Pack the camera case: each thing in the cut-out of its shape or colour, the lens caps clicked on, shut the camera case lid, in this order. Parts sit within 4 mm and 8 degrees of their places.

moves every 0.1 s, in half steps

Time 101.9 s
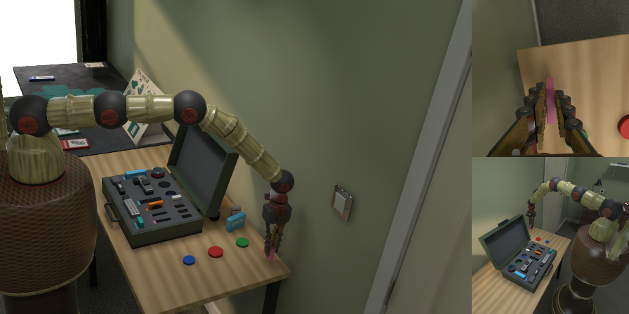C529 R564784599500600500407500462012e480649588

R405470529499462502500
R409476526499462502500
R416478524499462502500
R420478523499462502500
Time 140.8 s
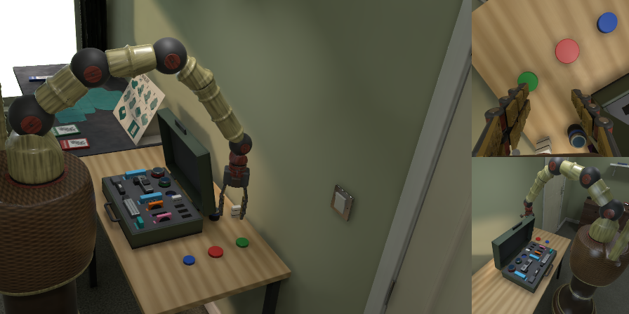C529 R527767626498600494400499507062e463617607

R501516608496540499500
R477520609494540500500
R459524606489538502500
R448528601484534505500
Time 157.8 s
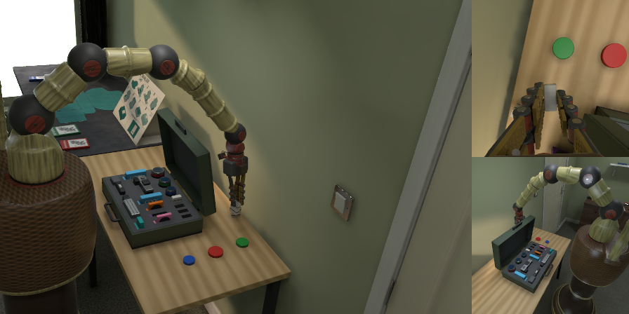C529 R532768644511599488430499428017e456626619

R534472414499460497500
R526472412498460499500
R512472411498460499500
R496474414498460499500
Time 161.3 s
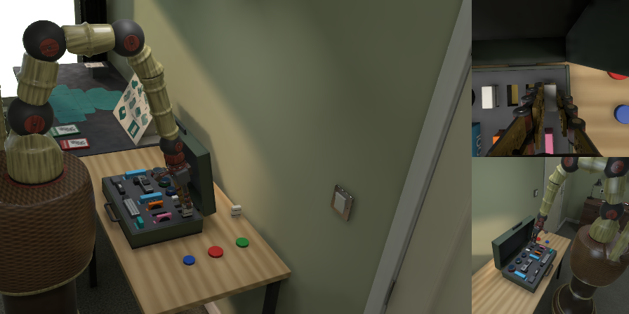C529 R484771637524596512547500412017e431607608

R499508497
R499510497
R499508497
R497508497
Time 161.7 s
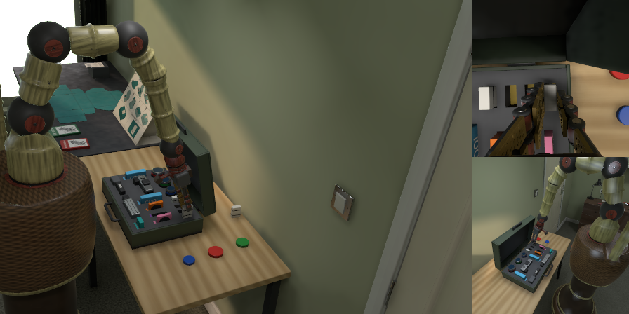C529 R484773637523596513547501412017e433608609

R496508499
R498508499
R498508499
R499510497
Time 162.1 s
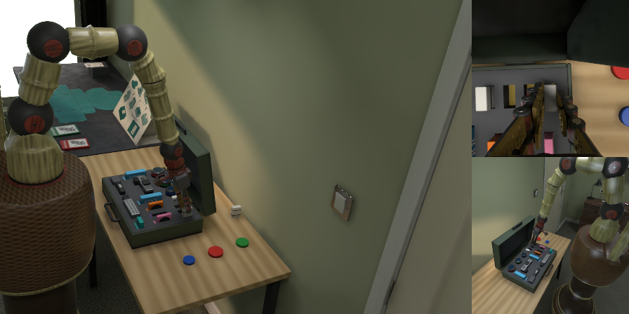C529 R484775637523596513547501412017e433611609

R499510497
R497510497
R498506499
R498506499
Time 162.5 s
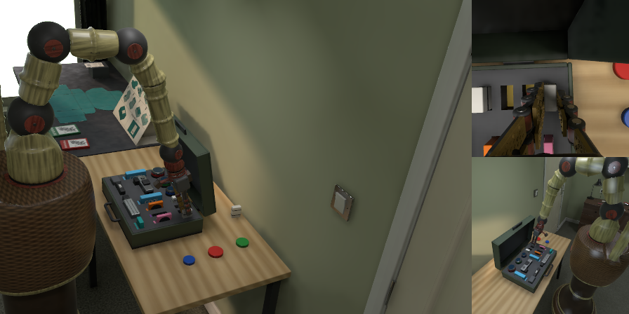C529 R484778637523596513547501412017e433613609

R499506497500500500510
R499504497500500500508
hold
hold
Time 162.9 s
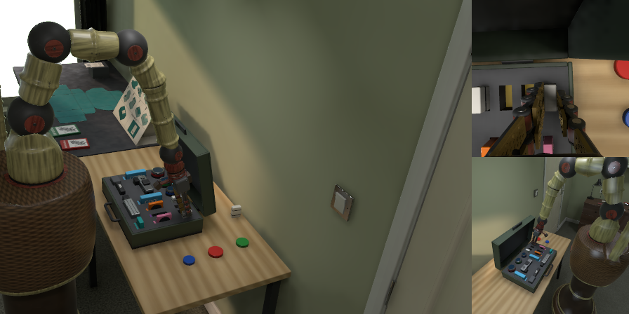C529 R484779637523596513547501412019e433615609

hold
hold
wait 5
R497498497
hold
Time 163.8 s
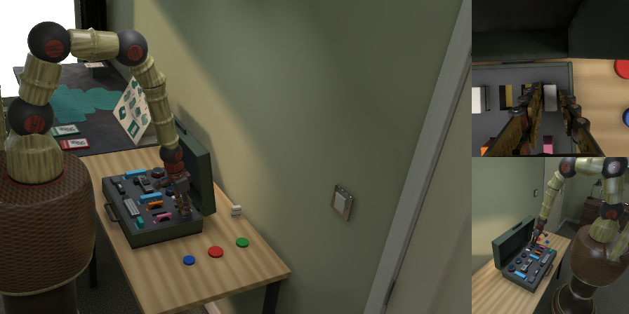C529 R483779637523596513547501412025e433615609

hold
hold
R491476495
R486452493500498500503
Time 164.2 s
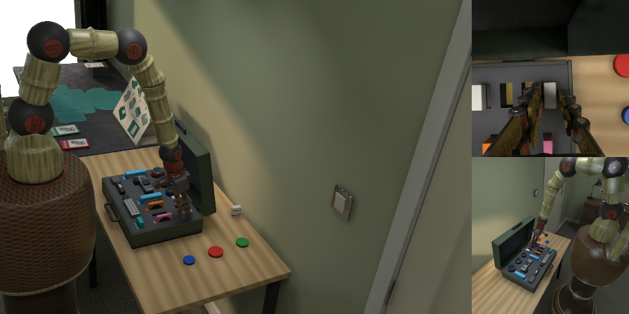C529 R483778637523596513547501412025e433614609

R482424490500490500500
R479414487497482503500
R479416488497478503500
R481430489497478503500
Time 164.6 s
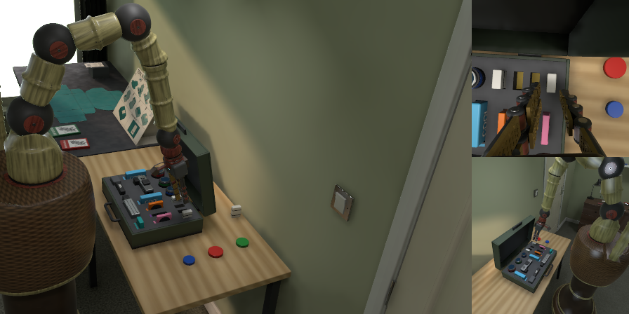C529 R479760635521597514557500418028e435595609

R481440489497478503500
R481442489497480503500
R484452490497482503500e506458500
R487466494497486503500
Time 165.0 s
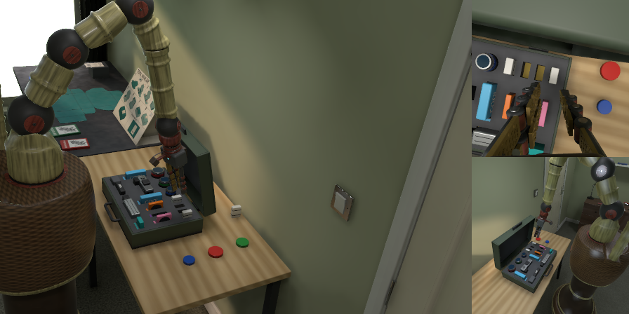C529 R476750633517597515568499427028e437583608

R489474494497488501500
R489478494499490502500
R491478495499492502500
R489478494499492502500
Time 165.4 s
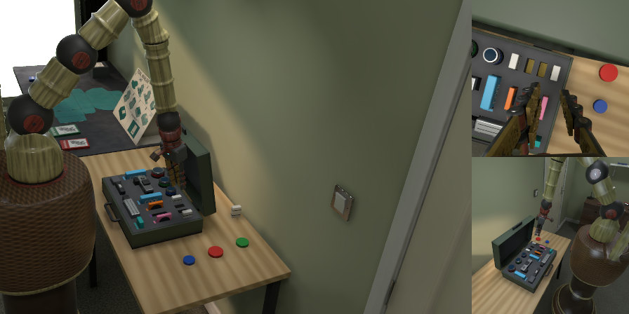C529 R475745633515598515573499431028e436577608

R489478494497490501500
R489478494497490501500
R489476494497488501500
R487468494497486503500
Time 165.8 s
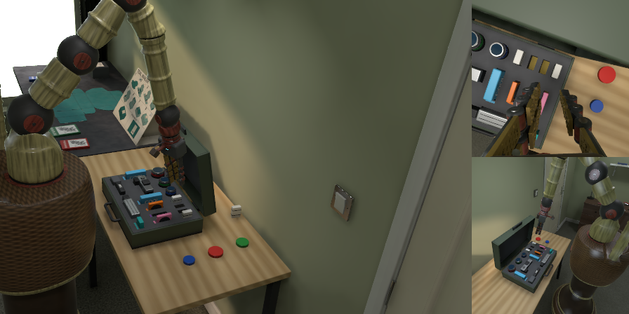C529 R474740632514598515578499437028e433574606

R487460494497482503500
R486456493495480502500
R486450493495478502500
R480438495495472502500
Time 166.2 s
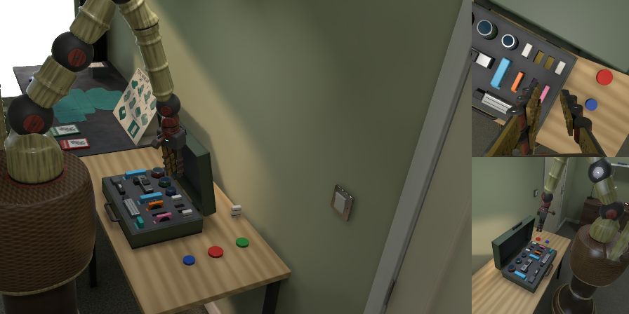C529 R471731632510598514586498449028e426568602

R482424498495466502500
R485438499496472501500
R490470499
hold
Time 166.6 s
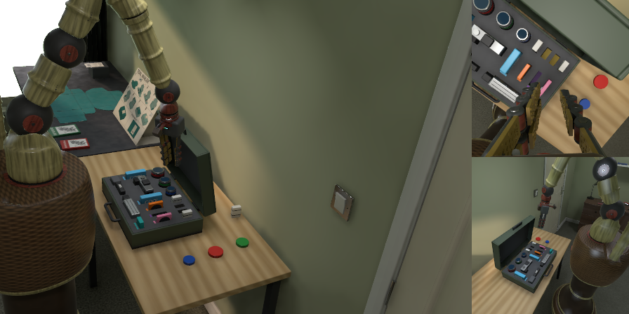C529 R468721632508599513593498462028e417562598

hold
hold
R499496497
hold
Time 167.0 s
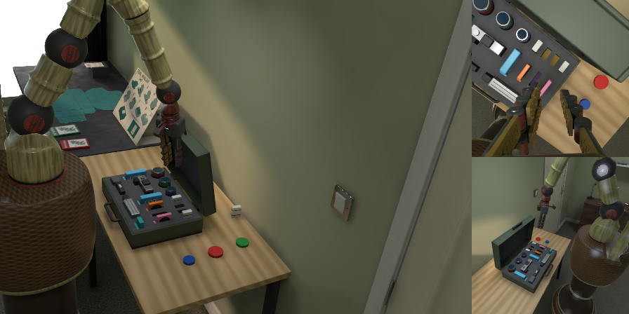C529 R469721632508599513593498462028e417562598

R492494504
R484490516501500496500
R474486533504500493500
R462480548505498491500
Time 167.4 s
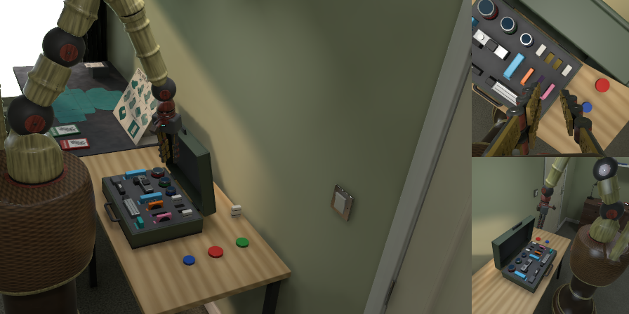C529 R466720636510598514593496462028e414561599

R454478560506498489500
R458482555508500490500
R474488533
R492494510503500499500
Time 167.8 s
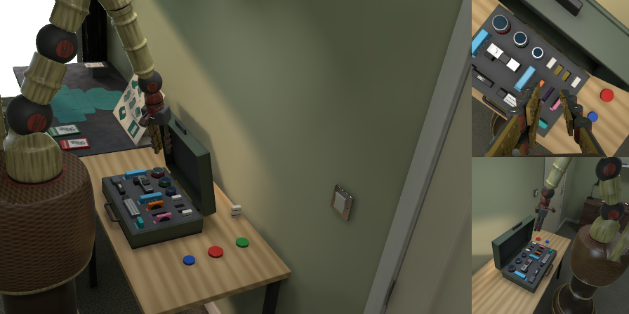C529 R458717646516597518592491462028e407558602

R503496497
hold
hold
R497480501503498497500
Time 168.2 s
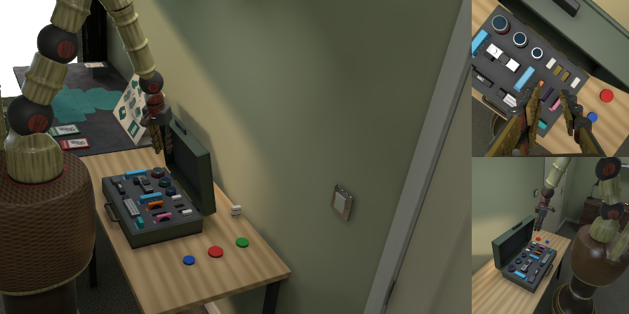C529 R459717646516597518592492463028e407558602

R497462508504494493500
R502440513508488488500
R502426518512484485500
R504418520513482481500e440480454
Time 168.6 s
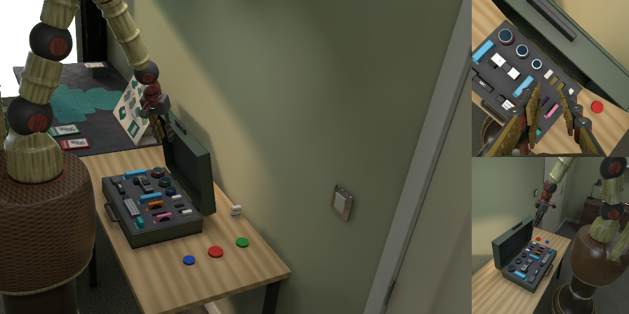C529 R459705650523594526594485470028e398554596

R504422518512482483500e442488455
R504438514510486489500e460492467
R505454510506492494500e477492481
R502478505503496497500e493496496
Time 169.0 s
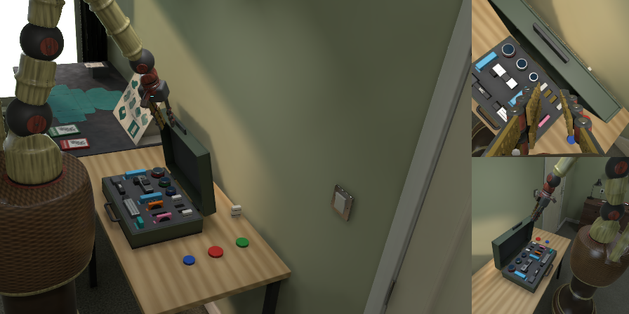C529 R460694653528590533595479477028e388552588

Re499500502
R499498497
hold
hold
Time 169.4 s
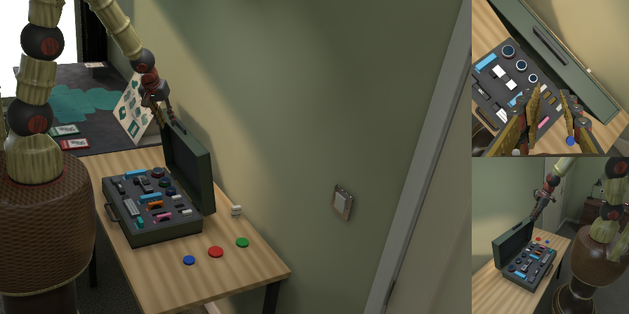C529 R460694653528590534595479477028e387551587

R498496495
hold
R501496498
R506496502501500498500
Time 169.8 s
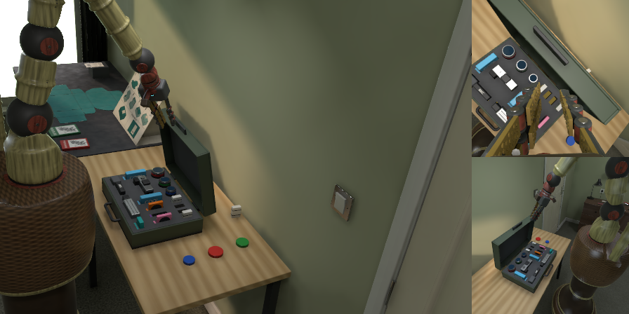C529 R460693653528590534595479477028e387551587

R511494506501498496500
R515490512504496495500
R520486515505496491500
R528482518504496489500
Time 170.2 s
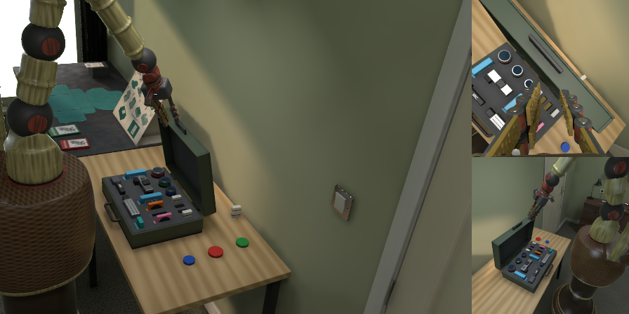C529 R464692657531588536594475479028e388552588

R533480520503496486500
R538478524503496484500
R543478523503496484500
R547476523502496482500
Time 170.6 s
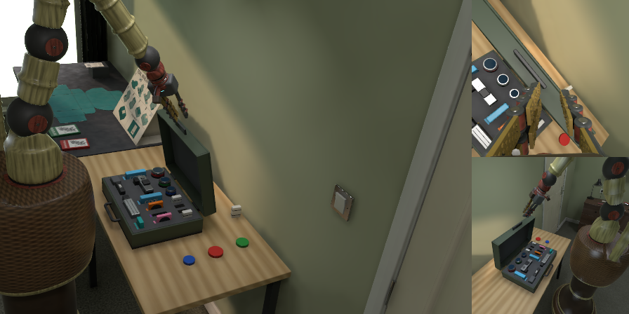C529 R471689661538584538592467481028e390552590

R552472520501498479500
R553472518497498478500
R554472514495498479500
R556474511492500480500
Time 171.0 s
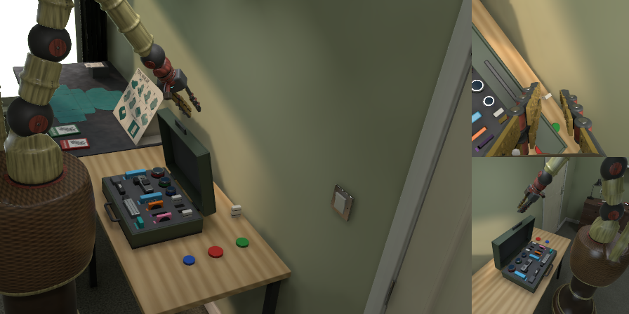C529 R483684666550578537586452484028e392553593

R554478504488502481500
R551482501483502481500
R546486497480500485500
R539490490479500488500
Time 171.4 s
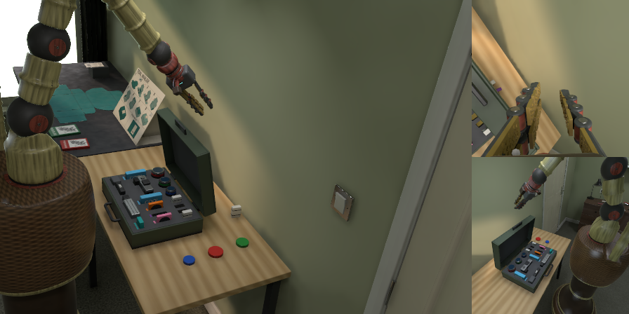C529 R494681666559576528580441490028e396555597

R532496486477502492500
R524500485476502496500
R515506486475500500500
R505512485473498505500
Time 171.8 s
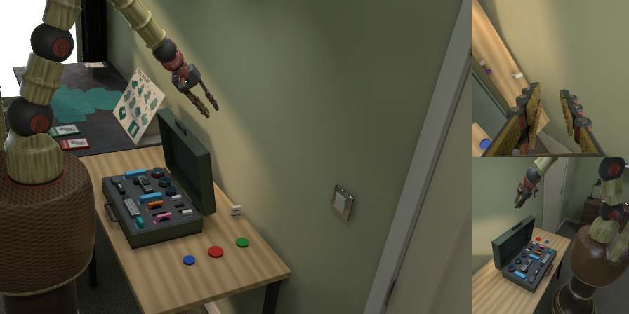C529 R498682664561578516579439498028e399556600

R496516488473496510500
R486518491476494515500
R476522496477492517500
R468522500480490521500
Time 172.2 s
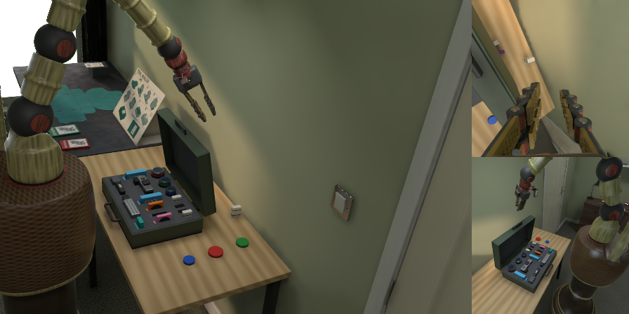C529 R495687663551586502585449514028e402559605

R462524506483488524500
R458522511486486527500
R454520516488484528500
R451518519491482526500
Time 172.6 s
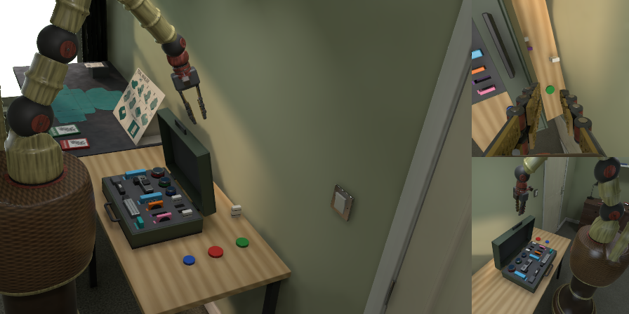C529 R488691666537593498590465525028e404561608

R452516522495482526500
R454510524498482525500
R455508525500484523500
R457506526501484522500
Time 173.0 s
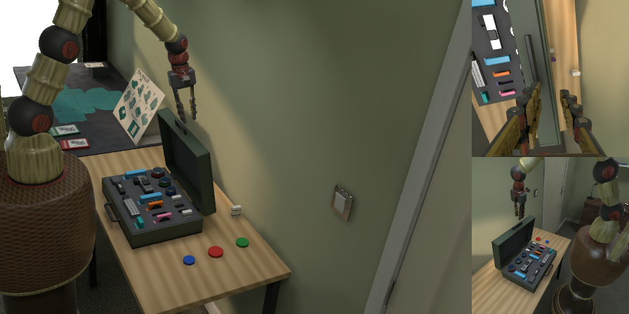C529 R477695672519598499591483538028e406562611

R462504523502486518500
R468500521503488516500
R473498516504490514500
R480498514505492510500
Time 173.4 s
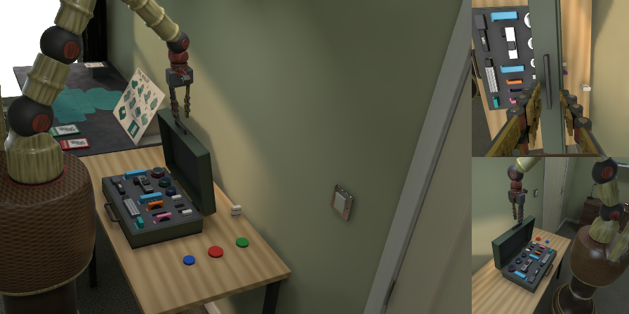C529 R471696677509600501589491544028e407563613

R485498507504494508500
R490498503
hold
hold
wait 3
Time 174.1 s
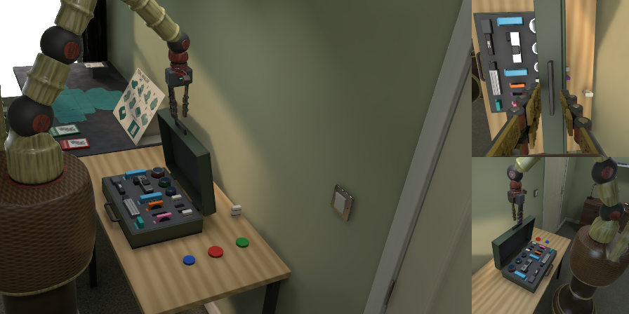C529 R469696678506600503588493547028e407564614

R500496494
hold
hold
hold
R501518498
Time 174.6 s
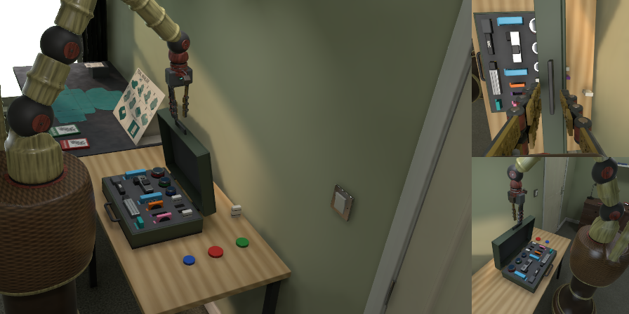C529 R469696678506600503588493547028e407563613

R504540499
R504552499
R503544499
R491528490503498499500
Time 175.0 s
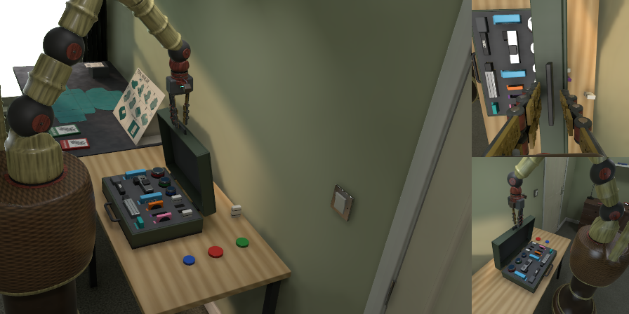C529 R470704679506600503588494547028e411567617

R474510483504498493500
R457502472506500489500
R442506465507500486500
R433514460508500484500
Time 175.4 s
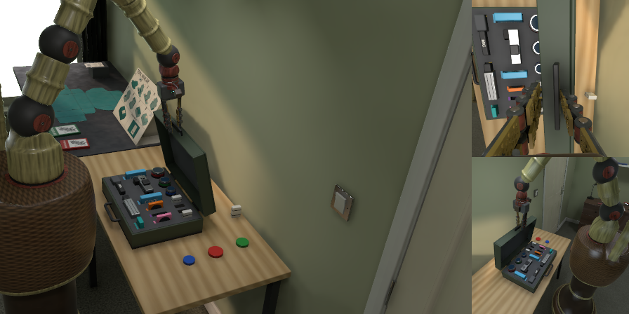C529 R463708674512599507587486547029e405563614

R430520459510500484500
R436522463509500486500
R447520469506500487500
R462516476504500489500
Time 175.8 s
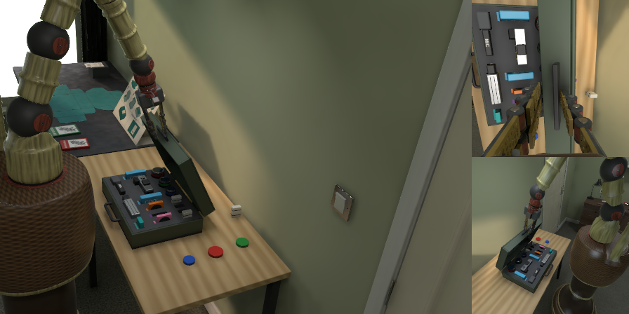C529 R450712668523596513585473546028e397559610

R472512482
R485506488503500499500
hold
hold
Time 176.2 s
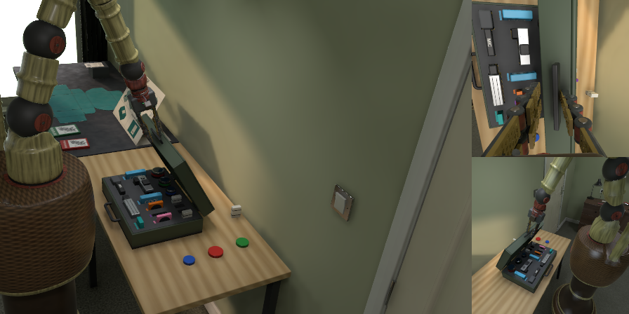C529 R447714666526595515584470545028e396559610

hold
hold
R492474493500502500500
R489450490498504499492
